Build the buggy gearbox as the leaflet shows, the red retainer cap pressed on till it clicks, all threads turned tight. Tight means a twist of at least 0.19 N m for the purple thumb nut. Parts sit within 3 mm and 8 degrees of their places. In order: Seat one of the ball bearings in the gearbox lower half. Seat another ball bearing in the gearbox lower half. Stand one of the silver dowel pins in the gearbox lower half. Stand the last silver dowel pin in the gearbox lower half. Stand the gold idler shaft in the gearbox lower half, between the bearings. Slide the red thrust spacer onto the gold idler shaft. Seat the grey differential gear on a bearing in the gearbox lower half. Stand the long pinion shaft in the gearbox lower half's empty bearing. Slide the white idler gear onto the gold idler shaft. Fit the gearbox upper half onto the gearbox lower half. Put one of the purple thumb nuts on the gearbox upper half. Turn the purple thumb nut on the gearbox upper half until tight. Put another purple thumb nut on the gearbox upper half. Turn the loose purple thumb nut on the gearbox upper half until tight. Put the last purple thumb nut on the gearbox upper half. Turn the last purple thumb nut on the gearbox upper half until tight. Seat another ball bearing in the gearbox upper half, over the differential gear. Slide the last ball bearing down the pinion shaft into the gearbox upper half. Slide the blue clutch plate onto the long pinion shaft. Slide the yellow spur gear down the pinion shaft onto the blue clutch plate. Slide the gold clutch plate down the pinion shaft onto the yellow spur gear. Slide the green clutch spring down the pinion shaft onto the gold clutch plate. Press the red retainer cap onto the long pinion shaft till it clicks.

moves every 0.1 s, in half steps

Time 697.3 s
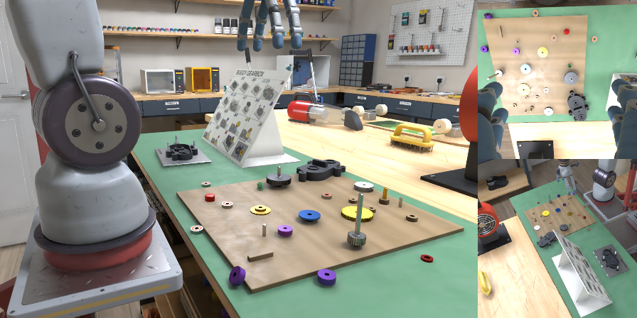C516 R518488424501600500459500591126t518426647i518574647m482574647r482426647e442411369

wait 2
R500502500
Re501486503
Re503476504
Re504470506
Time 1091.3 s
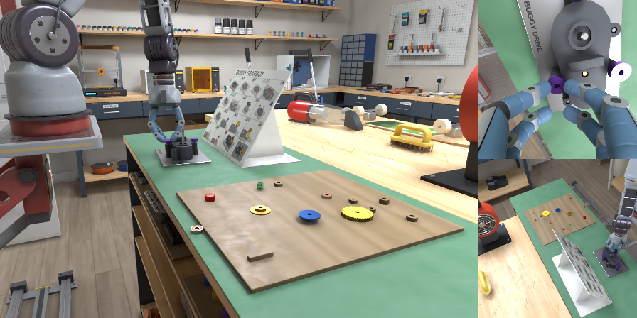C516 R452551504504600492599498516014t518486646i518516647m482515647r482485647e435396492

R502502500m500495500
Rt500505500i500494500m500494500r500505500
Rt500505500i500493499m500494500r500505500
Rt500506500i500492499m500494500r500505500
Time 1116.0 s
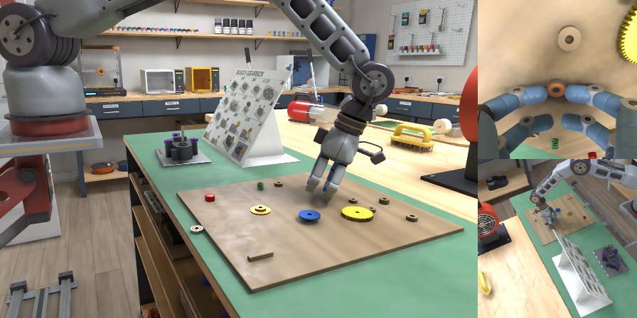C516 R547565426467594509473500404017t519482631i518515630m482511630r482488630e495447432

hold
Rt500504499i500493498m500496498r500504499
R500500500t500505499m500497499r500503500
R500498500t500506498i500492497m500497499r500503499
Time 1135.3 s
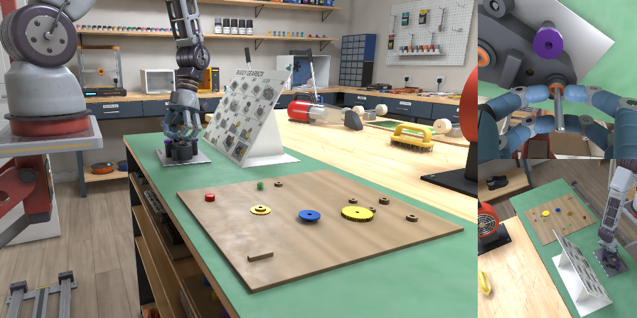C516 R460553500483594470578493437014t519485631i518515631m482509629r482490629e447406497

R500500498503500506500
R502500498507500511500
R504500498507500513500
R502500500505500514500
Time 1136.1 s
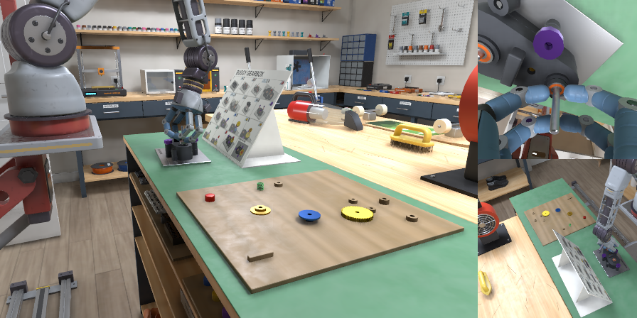C516 R460553500474593474578504437014t519485631i518515631m482509629r482490629e451407495

hold
R498500498
hold
hold
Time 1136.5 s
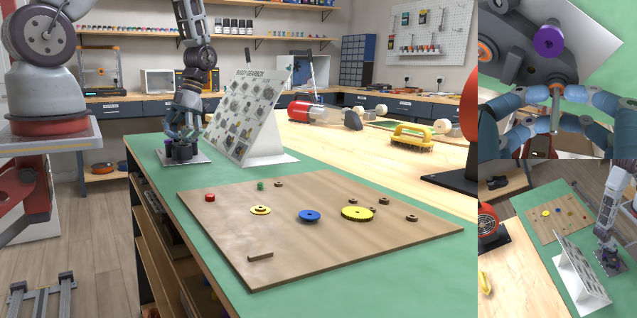C516 R460553500474593474578504437014t519485631i518515631m482509629r482490629e451406495

hold
R500500500500504500500
R500500500500506500500
R500502500
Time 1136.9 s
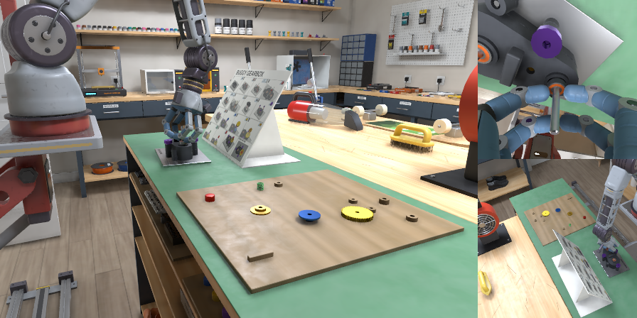C516 R460553500474593474576504435014t519485631i518515631m482509629r482490629e451406494

R500504500
R500504500
hold
hold
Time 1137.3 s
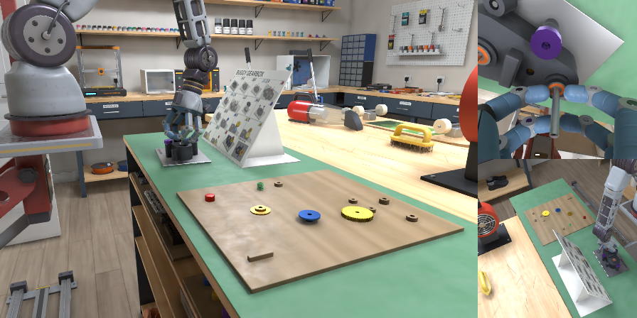C516 R460554500474593474576504435014t519485631i518515631m482509629r482490629e451407495

R502500500
R502500502500498500500
hold
hold
hold
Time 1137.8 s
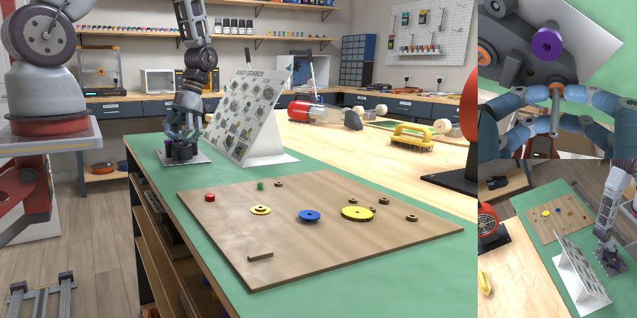C516 R460554500474593474577504436014t519485631i518515631m482509629r482490629e451407495

hold
R500502500
hold
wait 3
R500502500504500498500
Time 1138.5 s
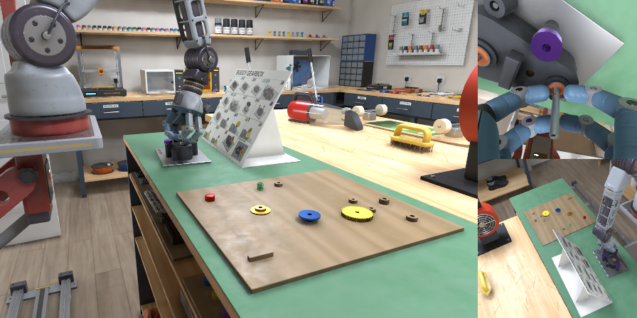C516 R460554500474593474577504436014t519485631i518515631m482509629r482490629e452407495

R500502498507500493500
R500502498507500491500
R498502498507500493500
hold
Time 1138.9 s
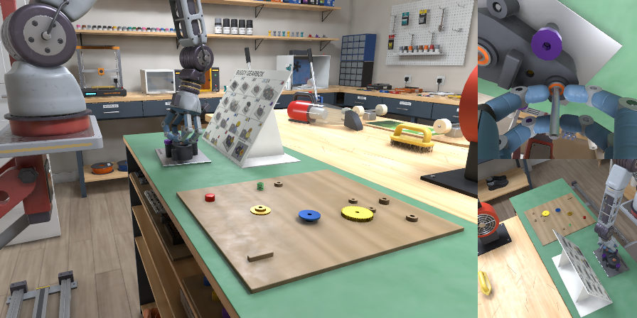C516 R460555500479595480577504436014t519484631i518515631m482509629r482490629e450405494

R500502500
hold
Rt499504497
hold
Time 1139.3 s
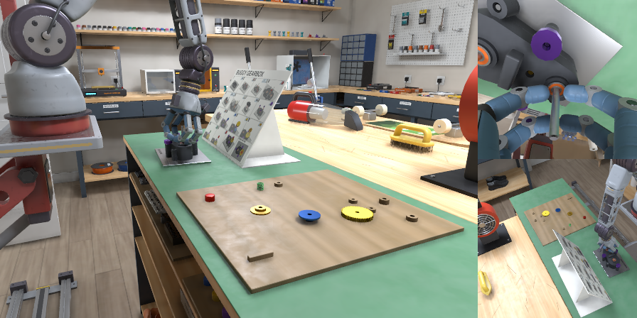C516 R460555500479596480577504436014t518485631i518515631m482509629r482490629e450405493

hold
Rt500502499i500497499
Rt500500501i500499500
Rt500499500i500501500
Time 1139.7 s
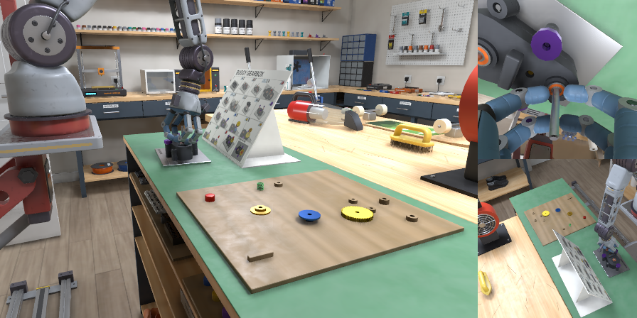C516 R460555500479596480577504436014t518484631i518515631m482509629r482490629e450405493

Rm500501500r500499500
Rt501498500i500502500m500502500r500498500
Rt501496500i500504500m500508501r500493501
Rt500496500i500506500m500510502r500491502
Rm500508501
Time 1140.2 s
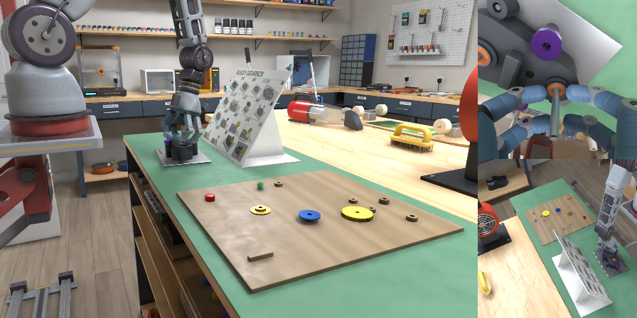C516 R460555500479596480577504436021t519481631i518518631m482515630r482485629e450406493

Rr500495501
Ri500500499m500502500
hold
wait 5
R500494500
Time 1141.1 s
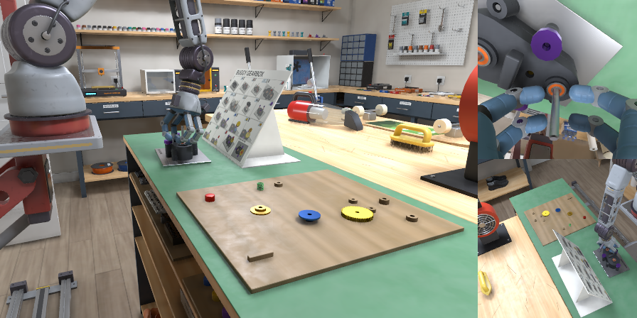C516 R460555500479596480577504436025t518479631i518521630m482520630r482480631e451406493

R500482500
R500468498
R500456498
R500452500
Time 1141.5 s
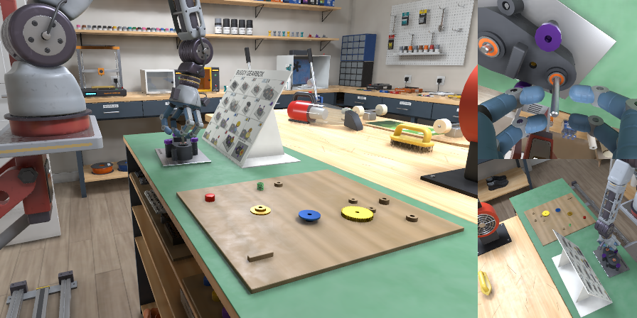C516 R460549500479596480577504436025t518479631i518521630m482520630r482480631e447401490

R500458500
R500472500
R500486500
hold
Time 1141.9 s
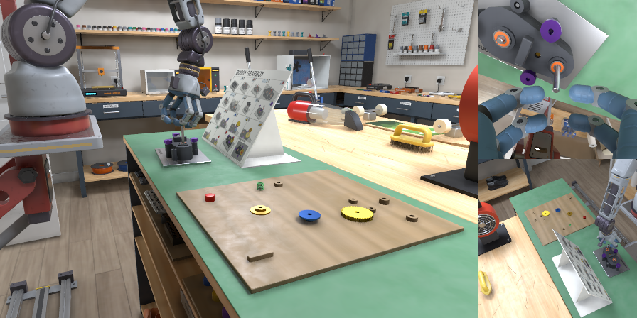C516 R460543500479596480577504436025t518479631i518521630m482520630r482480631e442397486

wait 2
Rt500498502i500502503m500502503r500498503
Rt500488510i500513511m500513511r500487511
Rt500469516i500532517m500533517r500467517
Rt500457514i500541514m500541514r500459514
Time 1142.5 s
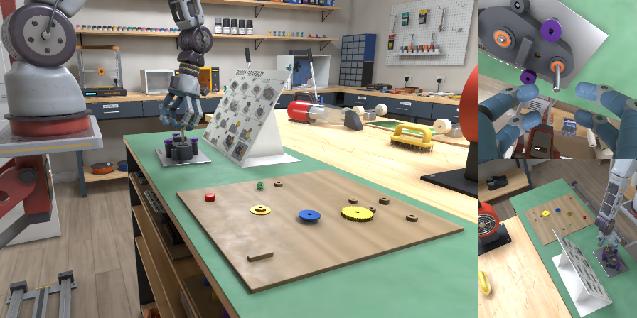C516 R460543500479596480577504436052t518466642i518534642m482534642r482466642e442397487

Rt500465506i500536506m500536506r500464506
Rt500477499i500524499m500524499r500476499
Rt500489498i500512498r500488498
hold
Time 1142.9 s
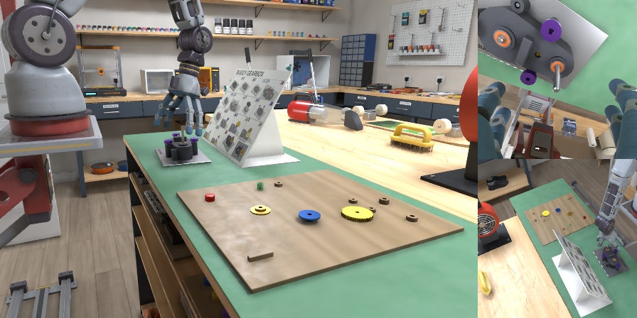C516 R460543500479596480577504436126t518428647i518572647m482572647r482428647e442397487

hold
R500480500t500508500i500497500m500497500r500503500
R504460496t500512500i500493500m500493500r500506500
R520454474500496498500t500512500i500490500m500490500r500509500
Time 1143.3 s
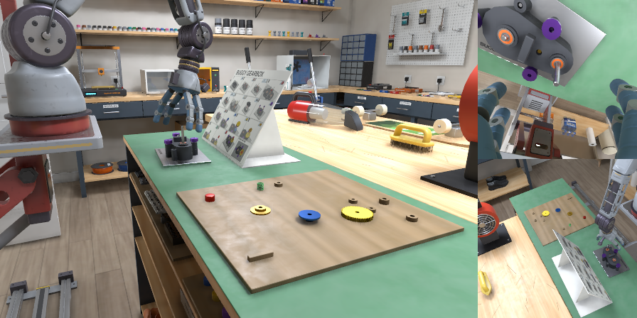C516 R460538499479596480577504436120t518433647i518570647m482569647r482430647e440395484

R539464446500492498500t500509499i500490499m500490499r500510499
R559478416502486500500i500490499m500490499r500510499
R571492399502482498500t500504500i500489500m500490500r500510500
R579500391502478496500t500504500i500489500m500490500r500510500
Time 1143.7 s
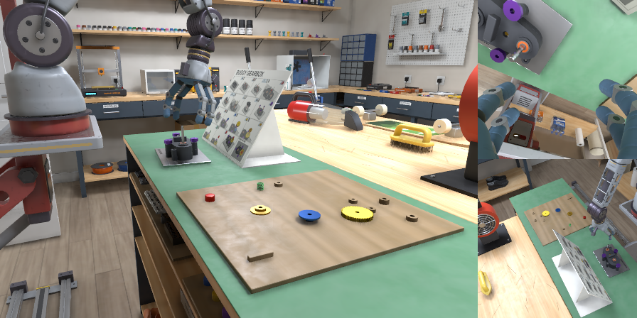C516 R472533483481596479582504443098t518443646i518557646m482556646r482443647e441392473

R579502391504474496500t500505500i500489500m500489500r500511500
R581502390504470496500t500507500i500489500m500488500r500511500
R583502390502470496500t500508500i500489500m500488500r500511500
R582502388502468496500t500508500i500488500m500488500r500511500
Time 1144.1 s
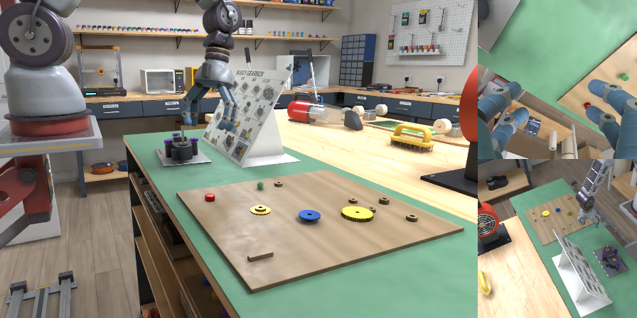C516 R488533460488597479592503461077t518450647i518544647m482543647r482456647e447393461

R582504388504468496500t500508500i500488500m500488500r500512500
R581502390504466496500t500508500i500495500m500495500r500510500
R583502390504466496500t500508500i500495500m500495500r500505500
R582504390504466496500t500509500i500497500r500503500
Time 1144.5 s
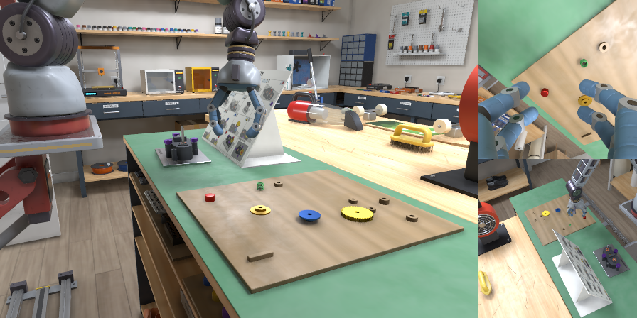C516 R505534437495598480599502483057t518461647i518534647m482533647r482467647e454395449

R582504388504468498500t500505500
R583508390504470498500t500505500
R585514392504470498500t500502499i500496499m500496499r500504499
R583524394504472498500t500506499i500491498m500491498r500510498
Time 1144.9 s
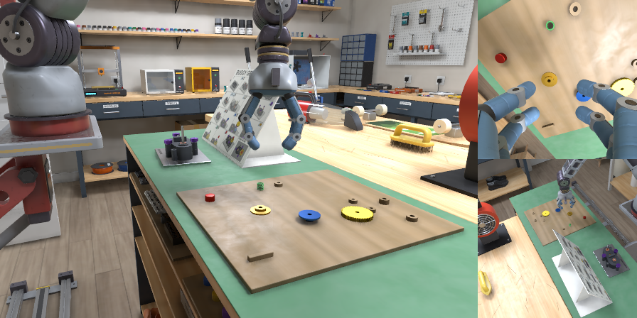C516 R523535414500599483600501506047t518467646i518531646m482531646r482469647e462402436

R577536397504474498500t501500500i500499500m500499500r500501500
R564554412502480498500t500501501i500503501m500503501r500497501
R550568433502484498500r500495501
R531566463502488498500
